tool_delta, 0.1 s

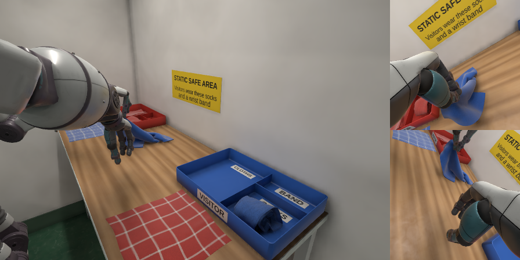R -260 356 674, 0 100 0, 10 -1 100, 39, tips 22 28 153, 30 87 154, 6 88 154. L -344 298 985, 12 99 10, -76 16 -63, 0, tips 18 -48 152, 30 -56 153, 5 -65 154. Base. Camera 477, 0 36 93, 100 -1 0

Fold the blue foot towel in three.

R500500500500500500501t500500500i500500500m500500500 L499526508498500500500t507470487i498517491m501511494 B500500500
